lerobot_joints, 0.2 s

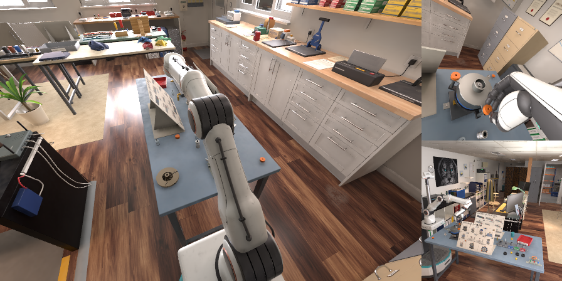R joints 0 42 56 -80 140 81, 658 -108 170, 1 -1 -100, -73 -68 0, 6, tips 8 56 173, 34 85 177, 8 81 176, -14 61 79, -31 59 72. Torso joints 460. Base. Head -22 45. Camera 17 126 689, 66 -27 -71, -37 -93 0
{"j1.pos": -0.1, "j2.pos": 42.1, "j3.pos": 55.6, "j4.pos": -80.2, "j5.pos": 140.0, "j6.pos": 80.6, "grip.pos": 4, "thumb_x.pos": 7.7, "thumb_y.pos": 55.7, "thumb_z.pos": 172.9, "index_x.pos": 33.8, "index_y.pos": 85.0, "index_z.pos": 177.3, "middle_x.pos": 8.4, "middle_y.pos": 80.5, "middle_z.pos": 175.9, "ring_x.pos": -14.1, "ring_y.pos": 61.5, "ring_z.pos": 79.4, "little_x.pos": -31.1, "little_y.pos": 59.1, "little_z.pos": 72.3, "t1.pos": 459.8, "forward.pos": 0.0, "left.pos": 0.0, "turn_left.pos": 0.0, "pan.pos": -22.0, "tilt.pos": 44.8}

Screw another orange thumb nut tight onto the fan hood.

{"j1.pos": 0.1, "j2.pos": 42.5, "j3.pos": 55.0, "j4.pos": -80.2, "j5.pos": 140.2, "j6.pos": 80.1, "grip.pos": 0, "thumb_x.pos": 22.7, "thumb_y.pos": 66.7, "thumb_z.pos": 169.9, "index_x.pos": 31.8, "index_y.pos": 78.0, "index_z.pos": 175.3, "middle_x.pos": 8.4, "middle_y.pos": 77.5, "middle_z.pos": 173.8, "ring_x.pos": -14.1, "ring_y.pos": 60.4, "ring_z.pos": 81.4, "little_x.pos": -30.1, "little_y.pos": 58.1, "little_z.pos": 74.3, "t1.pos": 459.7, "forward.pos": -0.1, "left.pos": -0.2, "turn_left.pos": 0.0, "pan.pos": -22.0, "tilt.pos": 44.8}
